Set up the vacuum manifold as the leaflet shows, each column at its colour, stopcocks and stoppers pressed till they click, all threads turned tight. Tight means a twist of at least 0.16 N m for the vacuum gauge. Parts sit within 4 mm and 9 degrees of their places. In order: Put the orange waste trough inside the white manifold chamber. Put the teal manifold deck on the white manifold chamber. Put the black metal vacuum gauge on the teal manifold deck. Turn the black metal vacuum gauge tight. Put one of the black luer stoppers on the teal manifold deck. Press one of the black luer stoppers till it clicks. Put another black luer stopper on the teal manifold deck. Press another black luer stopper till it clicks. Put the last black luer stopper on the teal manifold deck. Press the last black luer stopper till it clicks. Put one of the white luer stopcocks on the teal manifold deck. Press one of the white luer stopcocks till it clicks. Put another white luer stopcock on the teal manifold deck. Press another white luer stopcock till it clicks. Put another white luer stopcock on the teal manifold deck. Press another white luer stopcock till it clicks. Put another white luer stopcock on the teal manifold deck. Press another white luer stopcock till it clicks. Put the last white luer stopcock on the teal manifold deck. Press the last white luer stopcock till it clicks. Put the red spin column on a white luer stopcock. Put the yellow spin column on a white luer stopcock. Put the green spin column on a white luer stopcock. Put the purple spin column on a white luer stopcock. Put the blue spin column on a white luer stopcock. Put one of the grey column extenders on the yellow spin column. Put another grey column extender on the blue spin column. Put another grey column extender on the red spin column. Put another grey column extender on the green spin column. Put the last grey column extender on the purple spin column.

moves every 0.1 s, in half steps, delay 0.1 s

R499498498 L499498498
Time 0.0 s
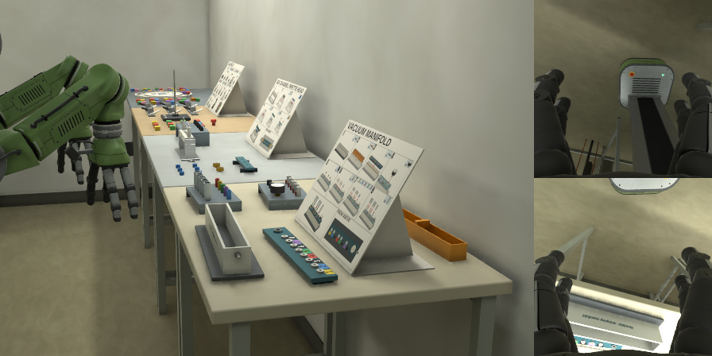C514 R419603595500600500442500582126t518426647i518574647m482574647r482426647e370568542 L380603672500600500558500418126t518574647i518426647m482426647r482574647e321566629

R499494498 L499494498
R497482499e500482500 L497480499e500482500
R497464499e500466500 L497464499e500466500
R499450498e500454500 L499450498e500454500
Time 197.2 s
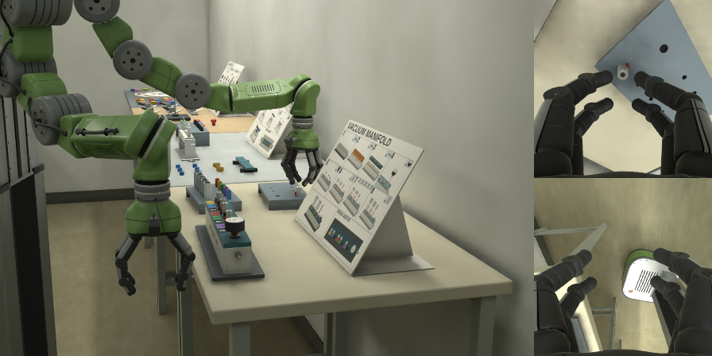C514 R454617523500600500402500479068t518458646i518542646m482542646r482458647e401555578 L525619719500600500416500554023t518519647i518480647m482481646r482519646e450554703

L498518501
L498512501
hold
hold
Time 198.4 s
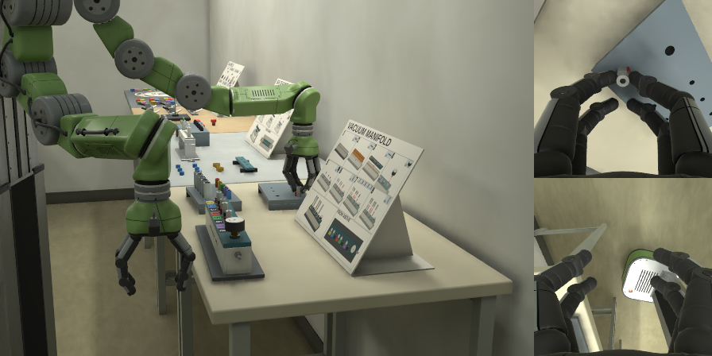C514 R454617523500600500402500479068t518458646i518542646m482542646r482458647e401555578 L526624719500600500415500553011t518513647i518486647m482488647r482512647e450554703

Lt500494497i500510496m500506497r500494497
L497496499i500509496
L497488499t500493497i500509496m500505498r500495498
L498478501i500509497
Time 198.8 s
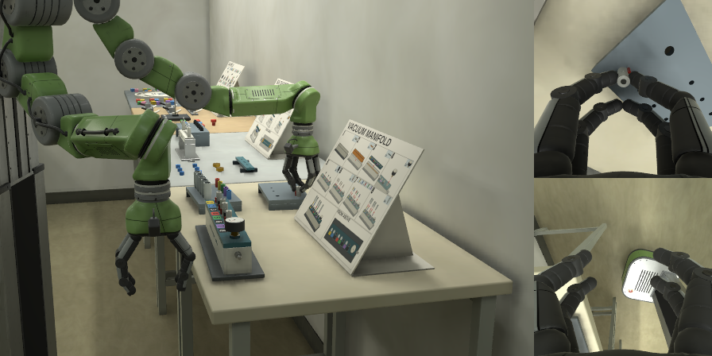C514 R454617523500600500402500479068t518458646i518542646m482542646r482458647e401555578 L525623719500600500415500553009t518512647i518487646m482493644r482507644e450554703

L498470501
L490462492
L477454477
L460456456500502500500
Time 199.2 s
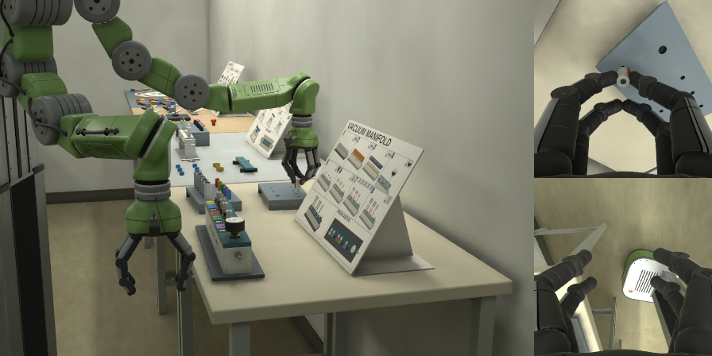C514 R454617523500600500402500479068t518458646i518542646m482542646r482458647e401555578 L524616718500600500415500553009t518512646i518487646m482493644r482507644e449554703

L440464435
L429472424
L426476419
L425478417
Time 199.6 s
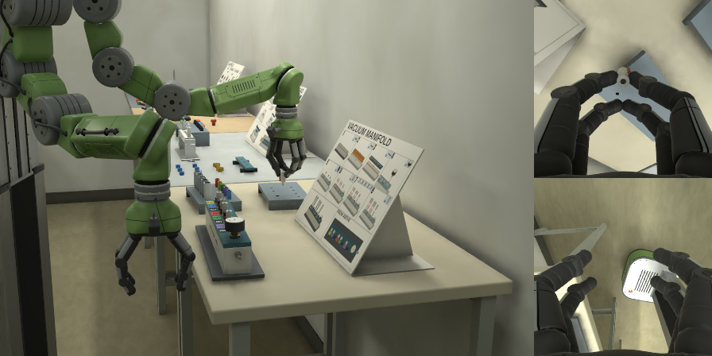C514 R454617523500600500402500479068t518458646i518542646m482542646r482458647e401555578 L512609704501600500416501554009t518512646i518487646m482493644r482507644e438560697

L427478418499502503500
L427478418
L427478420
L426478419
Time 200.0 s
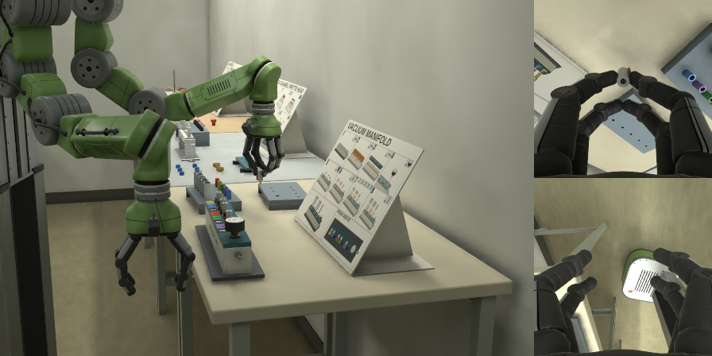C514 R454617523500600500402500479068t518458646i518542646m482542646r482458647e401555578 L497604686501600500416501555009t518512646i518487646m482493644r482507644e424563690

L426476419
L427478420
L428480422499502503500
L436492431
